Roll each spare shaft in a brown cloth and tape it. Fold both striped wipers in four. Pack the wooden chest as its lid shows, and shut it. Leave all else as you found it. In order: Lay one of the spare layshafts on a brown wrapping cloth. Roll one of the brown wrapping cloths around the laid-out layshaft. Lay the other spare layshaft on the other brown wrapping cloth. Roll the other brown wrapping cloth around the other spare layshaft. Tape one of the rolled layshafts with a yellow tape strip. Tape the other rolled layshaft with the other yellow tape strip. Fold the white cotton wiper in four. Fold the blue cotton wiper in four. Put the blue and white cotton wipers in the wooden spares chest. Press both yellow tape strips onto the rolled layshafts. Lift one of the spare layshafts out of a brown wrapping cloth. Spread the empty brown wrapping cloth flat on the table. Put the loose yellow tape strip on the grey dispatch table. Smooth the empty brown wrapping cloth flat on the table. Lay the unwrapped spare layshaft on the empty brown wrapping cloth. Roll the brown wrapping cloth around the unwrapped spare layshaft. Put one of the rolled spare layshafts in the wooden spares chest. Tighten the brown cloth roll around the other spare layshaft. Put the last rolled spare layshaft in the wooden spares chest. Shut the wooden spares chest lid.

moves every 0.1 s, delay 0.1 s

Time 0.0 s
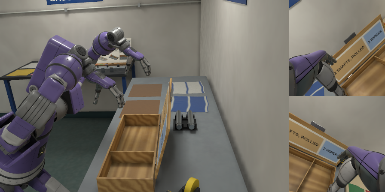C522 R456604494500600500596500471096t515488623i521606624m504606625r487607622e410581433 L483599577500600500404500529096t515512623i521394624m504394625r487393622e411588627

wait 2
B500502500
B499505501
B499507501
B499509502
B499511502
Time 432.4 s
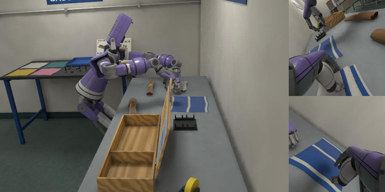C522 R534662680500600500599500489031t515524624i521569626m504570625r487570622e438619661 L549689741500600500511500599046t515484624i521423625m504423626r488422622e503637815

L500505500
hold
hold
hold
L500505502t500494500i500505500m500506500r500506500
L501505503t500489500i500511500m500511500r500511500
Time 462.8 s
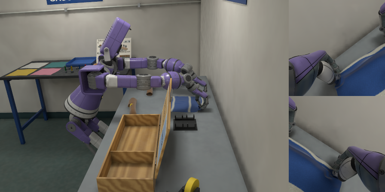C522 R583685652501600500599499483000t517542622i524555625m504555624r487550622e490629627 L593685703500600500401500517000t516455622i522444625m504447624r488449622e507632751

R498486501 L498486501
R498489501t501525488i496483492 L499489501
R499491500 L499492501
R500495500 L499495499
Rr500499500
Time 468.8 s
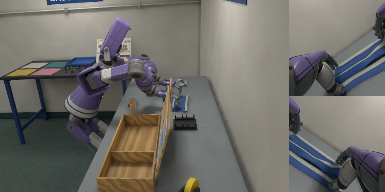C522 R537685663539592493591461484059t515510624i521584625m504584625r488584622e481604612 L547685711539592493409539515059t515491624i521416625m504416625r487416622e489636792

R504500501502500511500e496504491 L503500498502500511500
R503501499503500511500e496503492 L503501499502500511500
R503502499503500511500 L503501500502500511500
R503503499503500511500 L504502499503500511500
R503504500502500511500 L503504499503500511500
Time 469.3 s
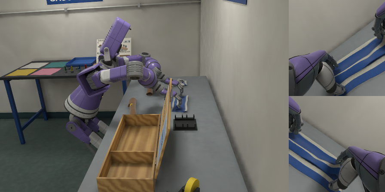C522 R538685663520598497597480483060t515509624i521584625m504584625r488585622e479604609 L548685711520598497403520516059t515491624i521416625m504416625r487415622e492632789

R503504499502500511500 L502504500502500511500
R501503500502500510500 L501504500502500510500
R500503500502500509500 L500503500502500509500
R499502501502500507500 L499503500502500507500
R499502500501500505500 L499502500501500505500
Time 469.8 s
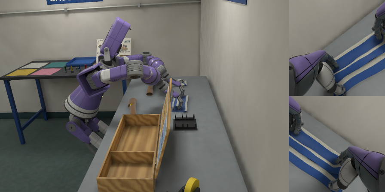C522 R539687663500600500599500483060t515509624i521584625m504584625r488585622e479603610 L548687711500600500401500517059t515491624i521416625m504416625r487415622e495630785

hold
hold
hold
hold
R499500501 L499500501
R496500501 L497500501
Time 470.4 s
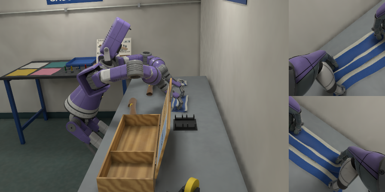C522 R538688663497600500598503483060t515509624i521584625m504584625r488585622e479603610 L547688711497600501401497517059t515491624i521416625m504416625r487415622e495630785

R494500501 L494500502
R492500501 L491500502
R490500502 L489500502
R489500503 L489501502
R488500503 L488501503
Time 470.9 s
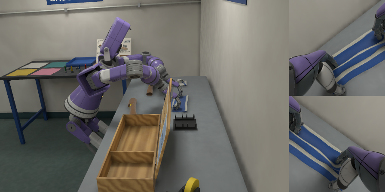C522 R534688663497600500598503483060t515509624i521584625m504584625r488585622e479603609 L543688712497600500401497517059t515491624i521416625m504416625r487415622e494630786

R488500502 L488500503e497496505
R487500502 L488500503
R488500503e498496499 L488500502
R489500503e499496501 L489500502
R491500503e499497500 L491500502
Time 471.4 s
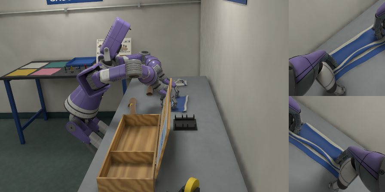C522 R528688665497600500598503483060t515509624i521584625m504584625r488585622e478602608 L537688713497600501401497517059t515491624i521416625m504416625r487415622e492629789

R493500501e499499499 L493500501
R495500501e499499499 L495500501
Re500500500
hold
hold
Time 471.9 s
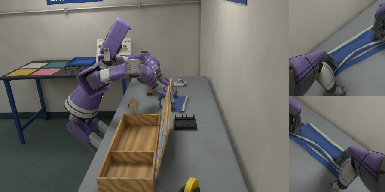C522 R525688665497600500598503483060t515509624i521584625m504584625r488585622e477601608 L534688713497600500401497517059t515491624i521416625m504416625r487415622e491629790

hold
R499499500 L499500500
R498498500 L497500501
R497498500 L496500501
R495499501 L495500501
R493499502 L493500501
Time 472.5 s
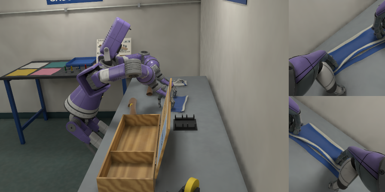C522 R524687665497600500598503483060t515509624i521584625m504584625r488585622e477601608 L533688713497600501401497517059t515491624i521416625m504416625r487415622e491629790

R492499502 L492500501
R492500502 L492500502
R492500502 L492500502
R493500502 L493500502
R493500501 L494500502
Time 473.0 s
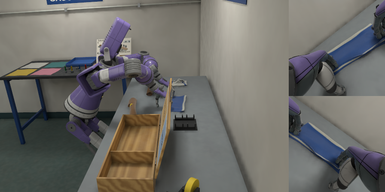C522 R520687666497600500598503483060t515509624i521584625m504584625r488585622e477601607 L529688714497600501401497517059t515491624i521416625m504416625r487415622e490629792

R495500501 L495500501
R497500501 L497500501
R498500501
hold
hold
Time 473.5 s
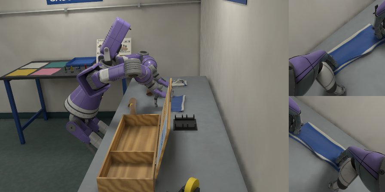C522 R518687666497600500598503483060t515509624i521584625m504584625r488585622e477600607 L528688715497600501401497517059t515491624i521416625m504416625r487415622e489630793

hold
R499501500 L499499500
R498500500501500501500 L498498500
R496500501 L497498500500500501500
R494500501 L495499501
R493500502500500501500e500496503 L493500502501500501500
R492500502 L492500502501500501500
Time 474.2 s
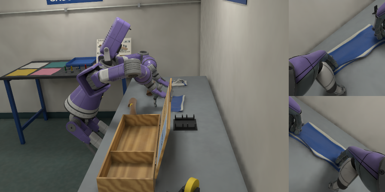C522 R517687667496600501598504483060t515509624i521584625m504584625r488585622e476600607 L526687715496600500402496517059t515491624i521416625m504416625r487415622e489629793

R492500502500500501500 L492500502
R492500501500500501500 L492500502500500501500
R493499502500500501500 L492500502500500502500
R493499502500500501500 L493500502
R495500501500500501500 L495500501
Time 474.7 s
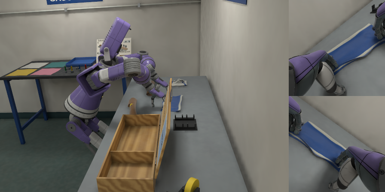C522 R512687667494600501598506483060t515509624i521584625m504584625r488585622e476599607 L522687715494600501402494517059t515491624i521416625m504416625r487415622e488629794

R497500500 L497500501
R498500500 L498500500
hold
L500500500
hold
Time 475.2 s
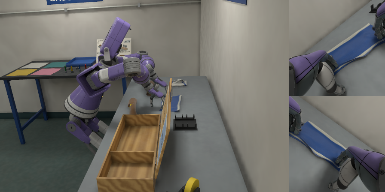C522 R511687668493600501598507483060t515509624i521584625m504584625r488585622e476599607 L520687716493600501402493517059t515491624i521416625m504416625r487415622e487629794

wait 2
R499499500 L497497500
R497497501e499504496 L494493501
R494494501e498506494 L493487501500501500500
R493492501e497504493 L495481500500503500500
R495488500500500501500 L497477497500504500500
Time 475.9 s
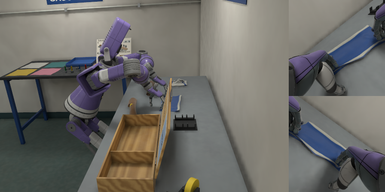C522 R509685668493600501598507483060t515509624i521584625m504584625r488585622e475600606 L518683716494600501402493518059t515491624i521416625m504416625r487415622e487628795

R496486499500500502500 L499477495500506500500
R498485497501500502500 L500481494500509500500
R498485495 L500487494500511500500e498491502
R498486494500500502500 L501492493500511500500
R497486493500500502500e490498490 L502492492500512500500
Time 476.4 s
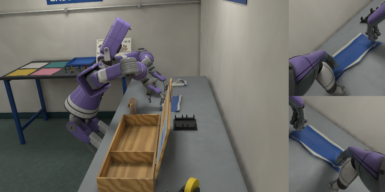C522 R507677666491600502598510483060t515509624i521584625m504584625r488585622e471596602 L518674713494600502406494533059t515491624i521416625m504416625r487415622e486623796

R497487492e490506486 L503493490499512500500
R496488491501500501500 L503493489499512499500
R495489490500500502500 L504494489500511499500
R495490489 L504494489500511500500
R495490489500500501500 L505495488499511500500
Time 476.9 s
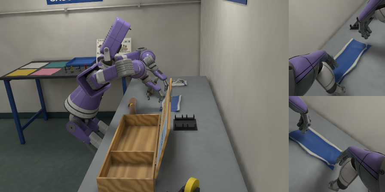C522 R505672662488599502598512483060t515509624i521584625m504584625r488585622e466597596 L520671708495600503414494551059t515491624i521416625m504416625r487415622e487622794

R494491488501500501500e487506487 L505496487499512499500
R494491488e488511486 L504497487500512499500
R494492487500500502500 L504497486500512500500
R494493488 L505497487500511500500
R494493488 L505497487499511500500
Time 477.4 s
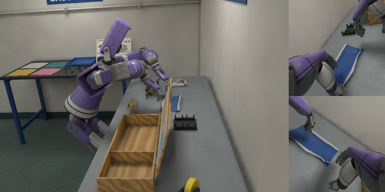C522 R502667655486599503597514483060t515509624i521584625m504584625r488585622e459599588 L523668701496600503428495569059t515491624i521416625m504416625r487415622e491622790

R494493487500500501500 L505498486499511499500
R494493487e486507488 L504499486499512499500e506497491
R494494487500500501500e487512487 L503499486500512500500
R493495487500500502500 L503499486500512500500
R493495487 L503500486499512500500
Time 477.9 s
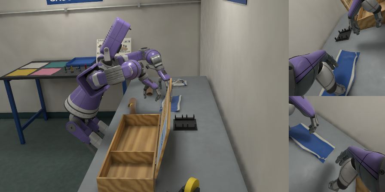C522 R499663648484599503597516483060t515509624i521584625m504584625r488585622e452603582 L525667694498600503444496583059t515491624i521416625m504416625r487415622e494621785

R493494487500500501500 L503500487499511499500
R493494487500500501500 L503500487499511499500
R493494487501500502500e485508491 L502500485499511500500
R493495487e487512492 L502500485499511500500
R493495487500500502500 L502500485500512500500
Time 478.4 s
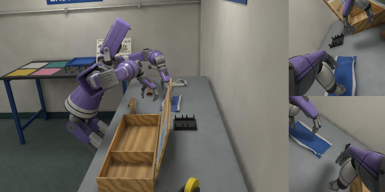C522 R496660642482598504597518483060t515509624i521584625m504584625r488585622e445605578 L527668687499600502460497592059t515491624i521416625m504416625r487415622e497622781

R493495487 L502500485500512500500
R493495487500500502500 L502501485499511500500
R492496487 L502501484499511500500
R492496487501500502500 L502501484499512500500
R492496487 L501500484499512500500
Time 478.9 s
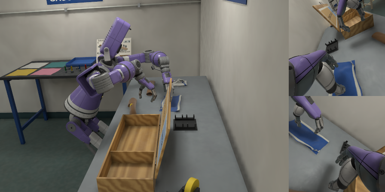C522 R492658634479598504596521483060t515509624i521584625m504584625r488585622e436610573 L528668678499600501482498598059t515491624i521416625m504416625r487415622e502624772

R492496487500500502500e488511495 L501501483500511500500
R492496487 L502501483500511500500
R492497487500500502500 L502501482499511500500
R492497488 L501501483499511499500
R492497488500500502500 L501501483499512499500
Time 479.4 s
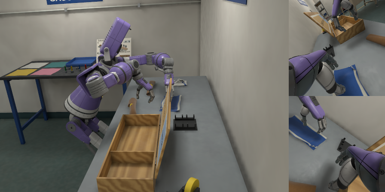C522 R488656628476597504596524484060t515509624i521584625m504584625r488585622e429614571 L529668670500600501502499600059t515491624i521416625m504416625r487415622e506627761

R492497488 L501501484500511500500
R493498489501500501500 L501502485500509500500e503500481
R495499492501500501500 L501501489500506500500
R497499495 L501500493500505500500
R498500498 L501500497
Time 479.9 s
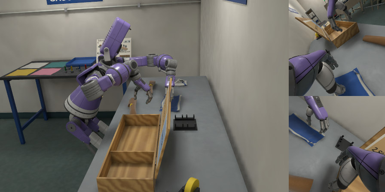C522 R485655623475597505595526484060t515509624i521584625m504584625r488585622e424616569 L530669663500600500516500599059t515491624i521416625m504416625r487415622e507628754

L500501498
hold
R500500500
Lt500496500i500503500m500503500r500503500
L499503499t500494500i500508500m500508500r500508500
L498507497499501500500t500494500i500506500m500505500r500505500
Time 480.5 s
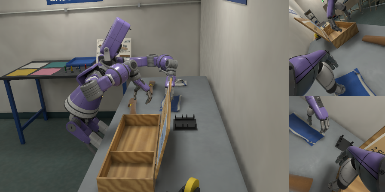C522 R485655622475597505595526484060t515509624i521584625m504584625r488585622e423617569 L530669663500600500518500598054t515488624i521419625m504419625r487418622e507628752

L497513495t500495500i500505500m500505500r500505500
L497517493500501500500t500496500i500504500m500504500r500504500
L496522493500502500500t500496500m500504500
L496524493t500499500i500501500m500501500
L497523495500501500500t500493499i500505499m500502499
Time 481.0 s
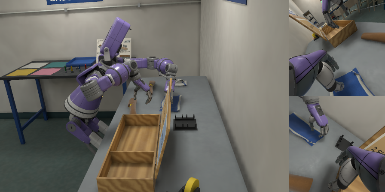C522 R485655622475597505595526484060t515509624i521584625m504584625r488585622e423617569 L529677660500600500521500598041t515482624i521426625m504425625r487425622e508632750

L498520497t500499500i500501500m500501500e499508498
L499516499t500496500i500503500m500502500e499506500
L500512500t500502500i500498500m500500501e500503499
Lt500501500e500503500
L500502500m500499500
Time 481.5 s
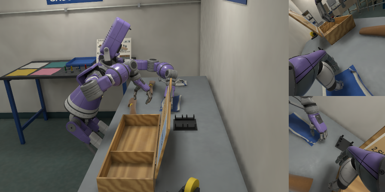C522 R485655623474597505595526484060t515509624i521584625m504584625r488585622e423616569 L528686659500600500521500598037t515479624i521428625m504427625r487425622e507636749

hold
hold
L500502500
L500505500
L500506500
L500506500
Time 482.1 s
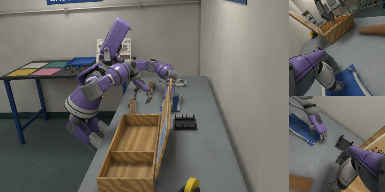C522 R485655622475597505595526484060t515509624i521584625m504584625r488585622e423617569 L528687659500600500521500598038t515480624i521426625m504426625r487425622e507637749

L500506500
L500506500
L500506500
L500505500
L500505500
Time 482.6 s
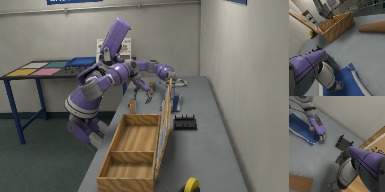C522 R485655623475597505595526484060t515509624i521584625m504584625r488585622e423617569 L528690658500600500521500598039t515480624i521426625m504426625r487425622e507639749

hold
hold
L500505502t500495500i500505500m500506500r500506500
L501505504t500490500i500510500m500511500r500511500
L501505505t500496500i500501500m500501500r500505500
L501505504t501486498i500506499m500503499r500504500
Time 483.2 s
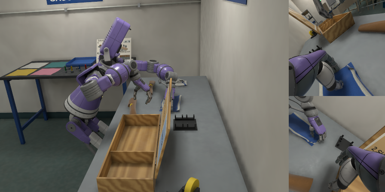C522 R485655623475597505595526484060t515509624i521584625m504584625r488585622e423617569 L528690659500600500521500598028t515476624i521433625m504433625r487433622e507639749

L501505504t502475492i500512496m500506497r500503500
L501504504t503470490i500517495m500510497
L501504505r500503500
L501502505i499509498m501506499r500503500
Lt501490496i499509498r500503500
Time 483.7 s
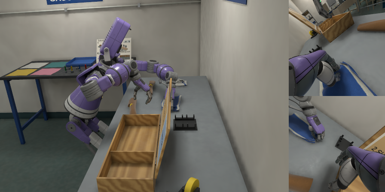C522 R485655622475597505595526484060t515509624i521584625m504584625r488585622e423617569 L529690661500600500521500598000t517455619i521441623m504439623r488437621e507639751

Lt501492497i499508498r500504500
Lt500496499i500506499m500502500r500504500
Lt500500501i500504500m500501501
Lt499503502i500502500m499500501r500502500
L500503502t500495499i500506498m500502500r500502500
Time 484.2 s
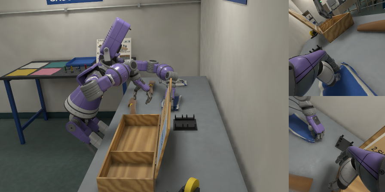C522 R485655622475597505595526484060t515509624i521584625m504584625r488585622e423617569 L529690662500600499521501598001t516457621i520442624m504442624r488442621e507640752

L500503503t502485493i500512495m500506498r500502500
Lt502481491i500514495m500507498
L501503503t502481491
L501503504i499515495r500501500
L501503504t502480490i499515494m501506497r500502500
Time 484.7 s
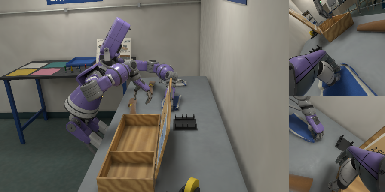C522 R485655622475597505595526484060t515509624i521584625m504584625r488585622e423617569 L529690662500600499521501598000t516456621i521442624m504444624r488444621e507640752

Li499516494m501506498
L500503502t502479490m500507498r500502500
L500503502
Li498516494r500502500
Lt503478489i498517493m501507497r500502500
hold
